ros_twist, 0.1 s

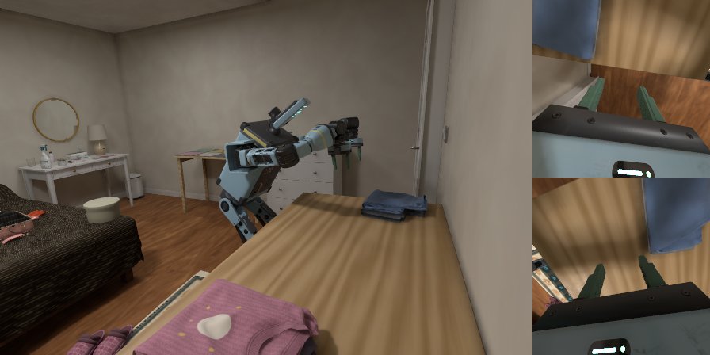R 582 -79 1006, 11 11 -99, 99 -1 11, 59. L 583 137 1010, 11 -9 -99, -99 0 -11, 58. Base. Camera 1038 -1572 1333, -51 83 -24, 85 52 -4

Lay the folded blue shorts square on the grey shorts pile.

right_twist: {linear: {x: 0.000, y: 0.000, z: 0.000}, angular: {x: 0.00, y: 0.00, z: 0.00}}
right_gripper: {position: 0.059}
left_twist: {linear: {x: 0.000, y: 0.000, z: 0.000}, angular: {x: 0.00, y: 0.00, z: 0.00}}
left_gripper: {position: 0.058}
cmd_vel: {linear: {x: -0.286, y: 0.000}, angular: {z: 0.01}}
